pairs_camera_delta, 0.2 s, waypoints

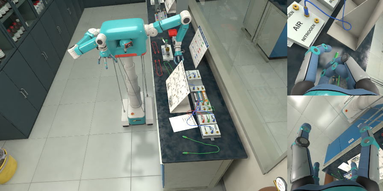R -301 -278 1545, 8 66 74, 100 -8 -4, 126, tips 0 -73 123, 72 0 123, 0 72 123, -72 0 123. L 369 -335 1925, 10 99 5, -26 8 -96, 0, tips 0 -18 96, 20 0 124, 0 17 68, -20 0 123. Base. Camera 2226, -8 -66 -74

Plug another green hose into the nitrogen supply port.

R: position x=+0 y=+0 z=+0 thumb thumb_x=+0 thumb_y=+0 thumb_z=+0 middle middle_x=+0 middle_y=+0 middle_z=+0 | L: position x=-23 y=+20 z=+32 rotation rx=-1.1 ry=-10.8 rz=-0.3 thumb thumb_x=+0 thumb_y=-6 thumb_z=-11 index index_x=+1 index_y=+0 index_z=+0 middle middle_x=+0 middle_y=+1 middle_z=+11 ring ring_x=+0 ring_y=+0 ring_z=+0
